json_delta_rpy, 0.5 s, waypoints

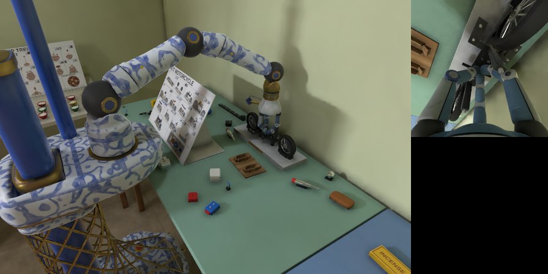R 657 -75 70, 0 0 -100, 100 -2 0, 0, tips 0 -6 146, 9 5 145, -5 5 146. Base. Camera -29 -804 674, 40 74 -54, 87 -49 -3

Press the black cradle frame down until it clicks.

{"arm": {"position": {"x": -1.0, "y": 0.8, "z": -18.1}, "rotation": {"roll": 0.1, "pitch": 0.2, "yaw": 0.0}, "thumb": {"thumb_x": 0.0, "thumb_y": 2.5, "thumb_z": -1.3}, "index": {"index_x": -1.8, "index_y": -0.7, "index_z": -0.8}, "middle": {"middle_x": 3.5, "middle_y": -3.0, "middle_z": -1.9}}, "base": {"forward": 0.4, "left": 0.3, "turn_left": 0.0}}
